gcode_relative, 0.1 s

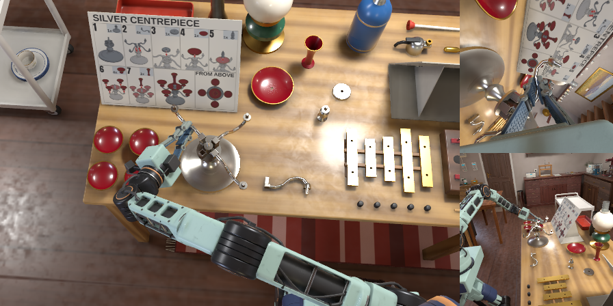R 500 476 154, 85 -36 -38, 52 49 70, 6. Base. Camera -19 340 1381, 35 1 -94, 5 -100 1

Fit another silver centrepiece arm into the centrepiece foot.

G91 G1 X0.5 Y-0.4 Z-1.4 A0.0 B0.0 C0.0 S6.1
